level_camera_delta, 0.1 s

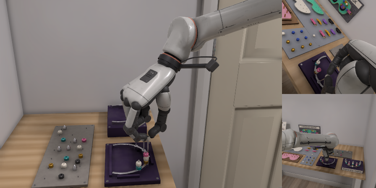R 18 372 643, 0 100 0, -84 0 -54, 0, tips 25 52 155, 26 80 157, 9 64 89, -14 61 79, -31 59 72. Base. Camera 440, 0 36 93, 100 -1 0

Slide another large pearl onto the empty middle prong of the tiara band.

R500506501t501506497i501494497m500499501r500500500l501500500 B500500500
